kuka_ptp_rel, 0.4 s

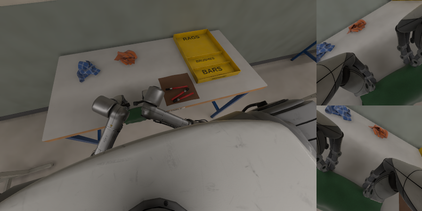R joints 7 12 -50 126 -8 -99 59, 432 -41 846, -12 15 -98, 99 -7 -13, 0, tips 17 41 135, 26 56 136, 6 55 136, -11 43 71. L joints 4 13 -40 128 -1 -95 43, 442 86 845, -14 -13 -98, -99 7 14, 0, tips 17 -42 134, 26 -55 135, 7 -55 135, -11 -44 72. Torso joints 785. Base. Camera 112 -19 1462, 41 -14 -90, -31 -95 0

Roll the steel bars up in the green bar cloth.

R: PTP_REL {A1 -0.19, A2 0.43, A3 -0.52, A4 0.93, A5 -1.12, A6 -0.62, A7 -0.21}
R: SET_thumb({thumb_x 0.8, thumb_y 14.1, thumb_z -4.7})
R: SET_index({index_x -1.5, index_y -7.0, index_z -2.8})
R: SET_middle({middle_x 0.0, middle_y -7.0, middle_z -3.1})
R: SET_ring({ring_x 0.0, ring_y 0.0, ring_z -3.1})
L: PTP_REL {A1 -0.47, A2 0.60, A3 -0.44, A4 0.99, A5 -1.27, A6 0.23, A7 -0.17}
L: SET_thumb({thumb_x 1.7, thumb_y -15.1, thumb_z -5.9})
L: SET_index({index_x -2.0, index_y 7.0, index_z -2.8})
L: SET_middle({middle_x -0.9, middle_y 6.8, middle_z -3.9})
L: SET_ring({ring_x 0.0, ring_y -0.2, ring_z -3.3})
